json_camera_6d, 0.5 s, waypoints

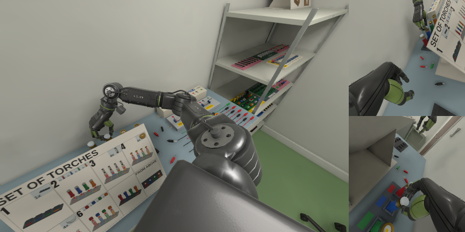R -318 92 598, 0 72 69, -77 44 -46, 18, tips 15 30 124, 24 64 125, 6 63 124, -10 43 56, -22 42 51. L -558 262 289, 0 72 70, -2 70 -72, 13, tips 15 -27 124, 15 -66 125, 7 -44 74, -10 -40 66, -21 -39 60. Base. Head -59 44. Camera 622, 0 -72 -70
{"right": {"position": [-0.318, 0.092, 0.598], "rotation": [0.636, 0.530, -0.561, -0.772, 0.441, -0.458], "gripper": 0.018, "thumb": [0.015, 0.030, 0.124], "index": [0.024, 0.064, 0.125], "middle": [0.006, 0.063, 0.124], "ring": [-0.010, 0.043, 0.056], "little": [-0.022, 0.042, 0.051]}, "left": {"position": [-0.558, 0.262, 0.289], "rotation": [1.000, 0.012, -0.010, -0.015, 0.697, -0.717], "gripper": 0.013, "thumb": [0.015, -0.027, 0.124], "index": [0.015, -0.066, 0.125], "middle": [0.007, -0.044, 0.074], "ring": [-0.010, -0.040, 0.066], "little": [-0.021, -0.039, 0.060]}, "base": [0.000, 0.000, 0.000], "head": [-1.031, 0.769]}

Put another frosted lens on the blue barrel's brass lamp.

{"right": {"position": [-0.318, 0.086, 0.593], "rotation": [0.636, 0.530, -0.561, -0.772, 0.442, -0.458], "gripper": 0.004, "thumb": [0.016, 0.040, 0.121], "index": [0.022, 0.057, 0.123], "middle": [0.006, 0.060, 0.123], "ring": [-0.010, 0.043, 0.056], "little": [-0.022, 0.042, 0.051]}, "left": {"position": [-0.558, 0.262, 0.289], "rotation": [1.000, 0.011, -0.010, -0.015, 0.697, -0.717], "gripper": 0.012, "thumb": [0.016, -0.027, 0.124], "index": [0.015, -0.066, 0.125], "middle": [0.007, -0.044, 0.074], "ring": [-0.010, -0.040, 0.066], "little": [-0.021, -0.039, 0.060]}, "base": [0.000, 0.000, 0.000], "head": [-1.029, 0.769]}
